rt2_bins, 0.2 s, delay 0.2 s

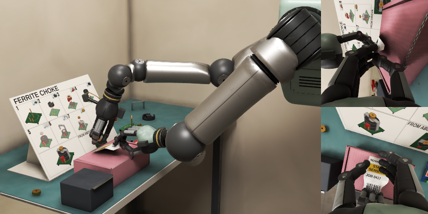R 746 2 963, 36 8 -93, 25 -97 2, 20, tips 0 -20 145, 23 18 146, 0 18 146, -23 18 146. L 657 -6 957, 96 -11 -25, -25 2 -97, 0, tips 0 5 144, 23 -2 145, 0 -8 148, -23 -2 145. Base. Camera -77 1341 1530, 39 -88 -28, -92 -40 0

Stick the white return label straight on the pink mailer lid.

0 128 128 117 128 128 128 214 128 128 128 128 128 128 128 128 128 128 128 128 129 127 128 128 128 128 255 128 131 129 128 128 128 128 119 132 128 128 128 128 128 128
